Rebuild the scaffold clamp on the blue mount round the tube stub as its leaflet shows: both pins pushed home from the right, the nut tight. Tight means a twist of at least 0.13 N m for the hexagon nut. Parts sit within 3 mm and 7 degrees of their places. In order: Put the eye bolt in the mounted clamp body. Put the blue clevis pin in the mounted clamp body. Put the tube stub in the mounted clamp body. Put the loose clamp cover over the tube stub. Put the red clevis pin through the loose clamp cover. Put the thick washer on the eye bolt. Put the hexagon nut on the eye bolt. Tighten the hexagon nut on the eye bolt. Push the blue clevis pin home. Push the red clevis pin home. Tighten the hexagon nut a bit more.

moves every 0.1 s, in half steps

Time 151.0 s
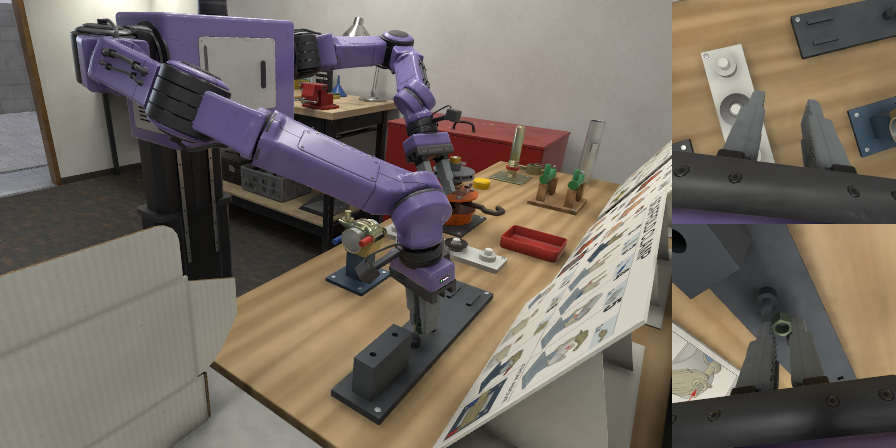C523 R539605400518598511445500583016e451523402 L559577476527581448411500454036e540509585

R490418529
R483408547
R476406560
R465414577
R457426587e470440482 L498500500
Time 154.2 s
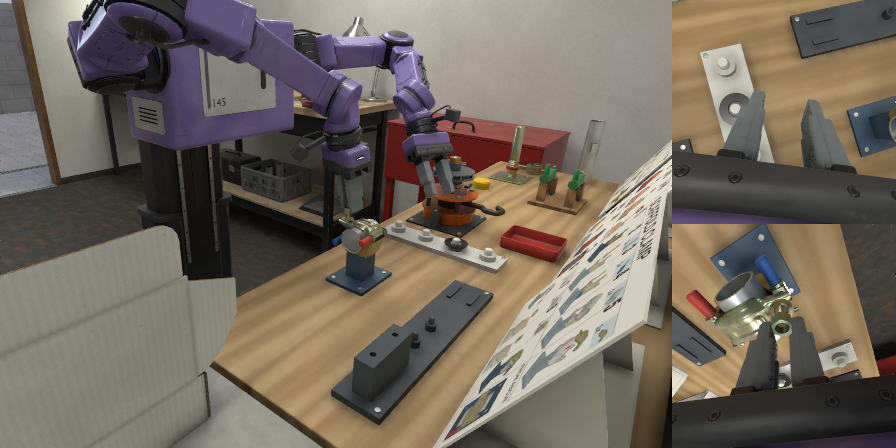C523 R511580457517598512444500583016e444491400 L559577476527581448411500454036e540509585

R500510500
R500508500
hold
R500500500
hold
hold
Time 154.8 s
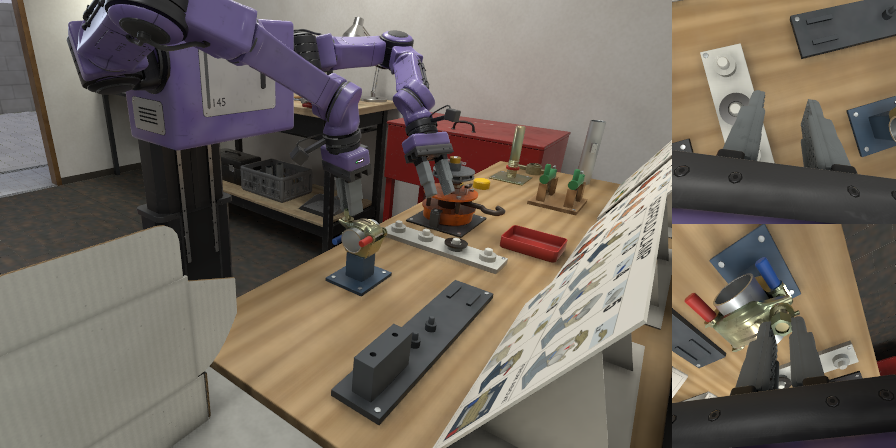C523 R511581457517598512444500583016e444492400 L558577476527581448411500454036e540509585

hold
hold
hold
R500500500500500500511
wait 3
R500500500500500502500
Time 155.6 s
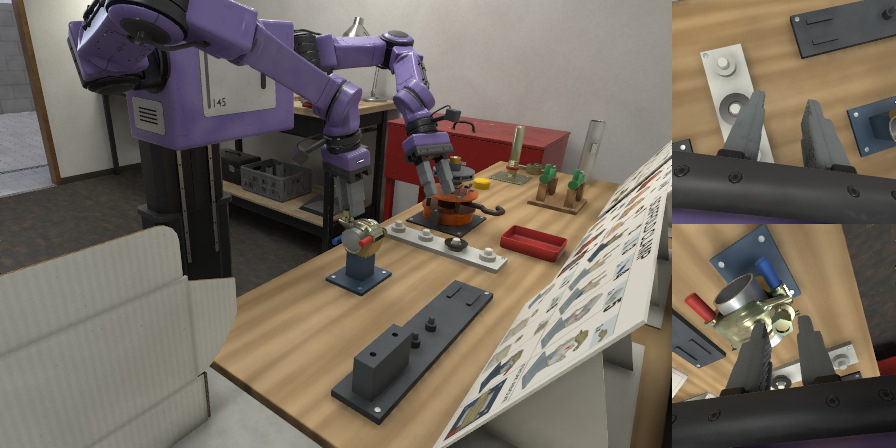C523 R511581457517598511444500583027e445492400 L559577476527581448411500454036e540509585

R498502498497500505500
R495504497494500511500
R493506495488500519500
R491506494485500524500
R491506496484500522500
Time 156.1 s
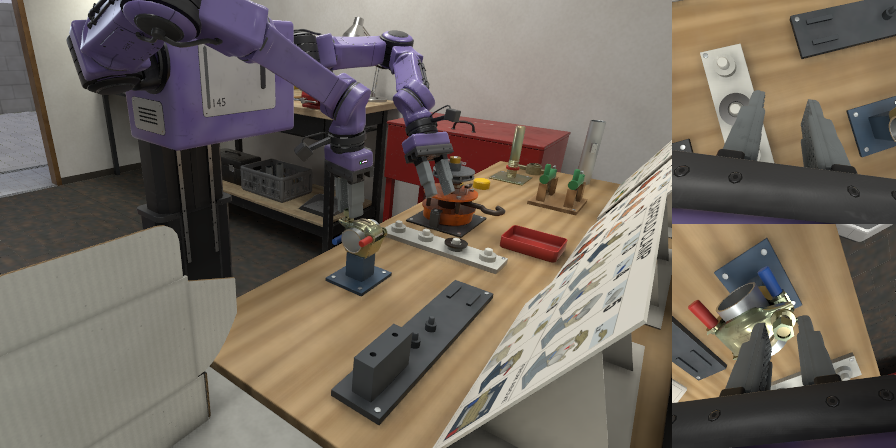C523 R509582456507600506444499583027e448491404 L558577476527581448411500454036e540509585

R493504497489500515500
R496502499493500508500
R498502498
hold
hold
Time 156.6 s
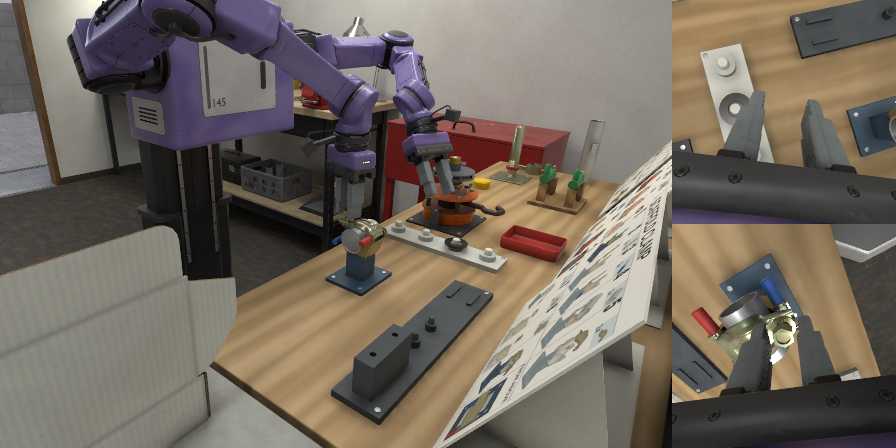C523 R509583456500600500444500583027e451490407 L558577476527581448411500454036e540509585

hold
R500500500500454500500e497522486
R500500500500408500500
R500500498500374500500e495548475
R500500498500368500500
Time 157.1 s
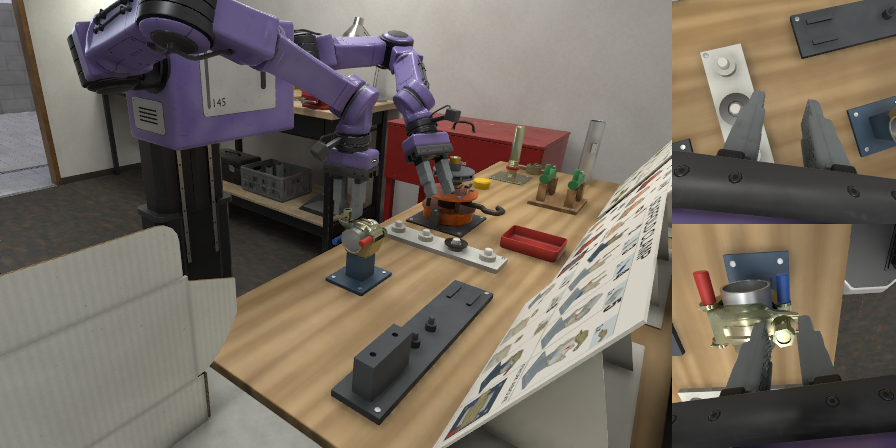C523 R509583456500600501409500542027e451495404 L558577476527581448411500454036e540509585

R500500498500366500500e493546479
R500500500500366498500e494548481
R500500500500366498500
R500500502500366498500e495546487
R500500500500366500500
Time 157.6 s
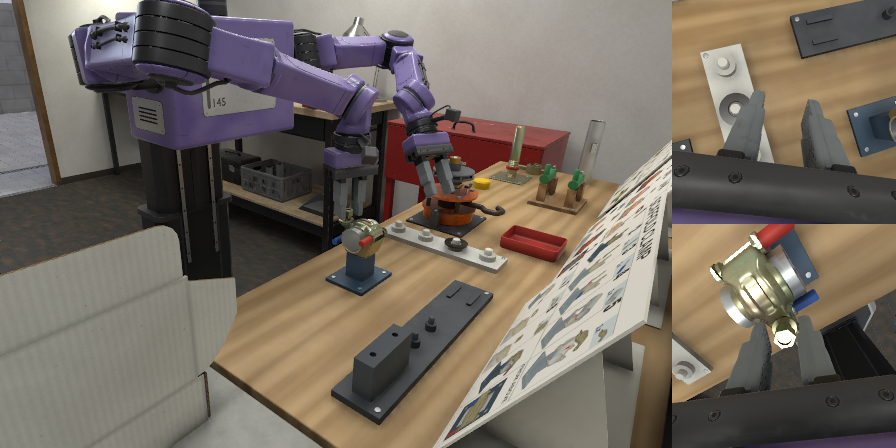C523 R509583456500600500418500442027e450505400 L558577476527581448411500454036e540509585

R500500500500366500500e494546489
R500500500500366500500
R500500500500366498500e494542491
R500500500500366498500
R498500500500368500500e495542497
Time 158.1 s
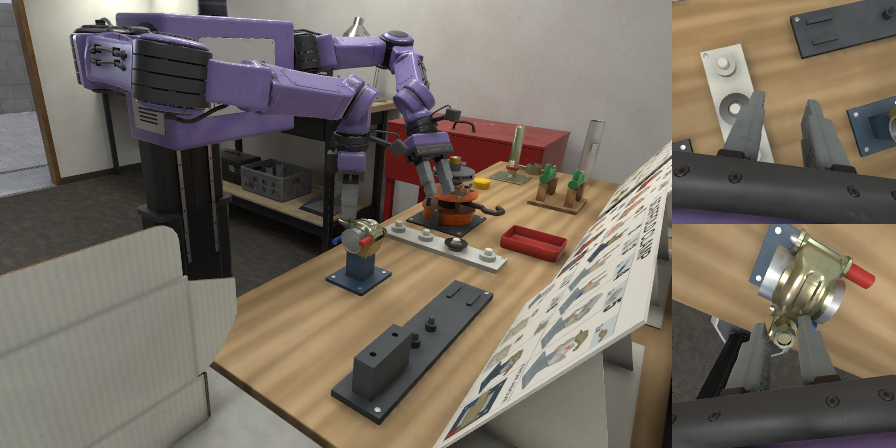C523 R509583456500600500509500400027e448514398 L559577476527581448411500454036e540509585

R500500500500388500500
R500500500500414500473
R500500500500452500500
R498500500500486500500
R500500500500540500500e502494502
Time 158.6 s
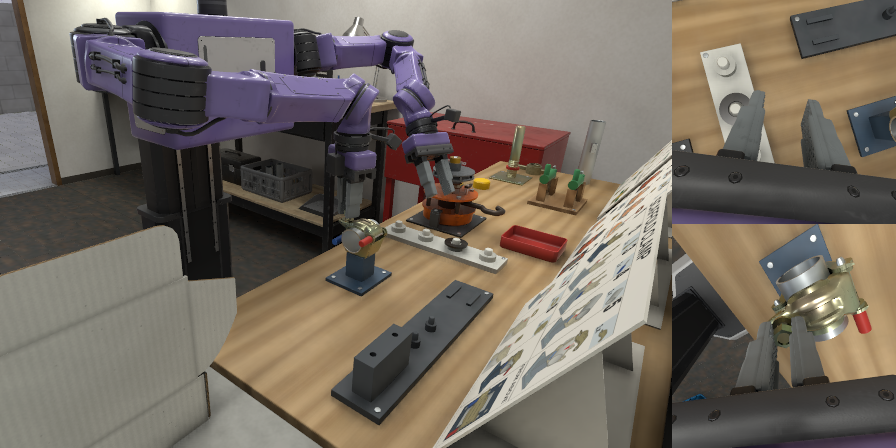C523 R509583456500600500553500415016e448519398 L559577476527581448411500454036e540509585

R500500500500588500500
R500500500500620500500e502470500
R500500500500630500500
R500500500500632500500e505464505
R500500500500632500500
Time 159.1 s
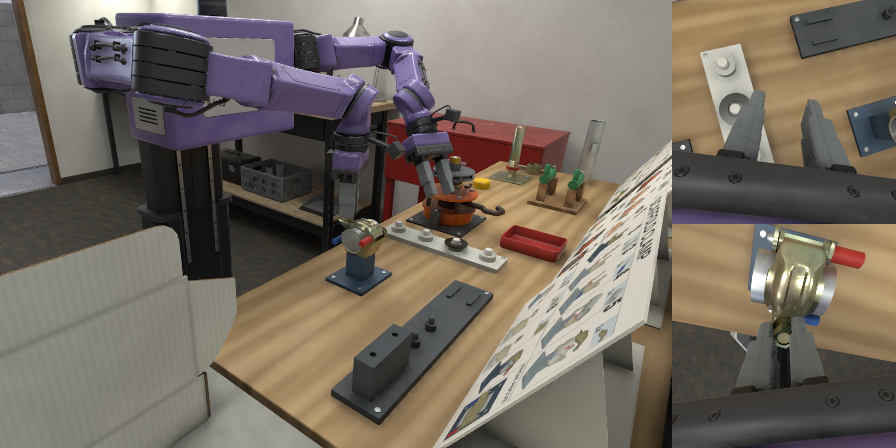C523 R509583456500600500464500407016e449512399 L558577476527581448411500454036e540509585

R500500500500632500500e503464505
R500500500500630500500
R500500500500630500500e506464511
R500500500500632500500
R500500500500632500500e505460513
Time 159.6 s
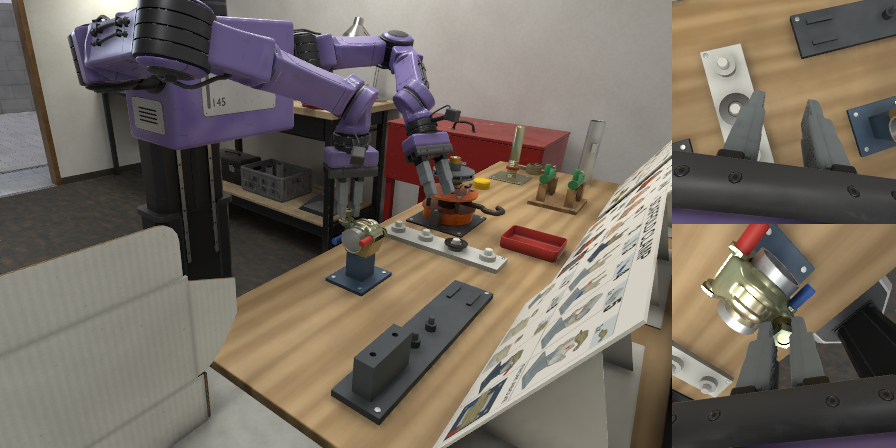C523 R508583456500600500404500472016e450503401 L558577476527581448411500454036e540509585

R500500500500632500500
R502500500500632502500e506458519
R502500500500632502500
R502500500500632500500e505458522
R500500500500630500500
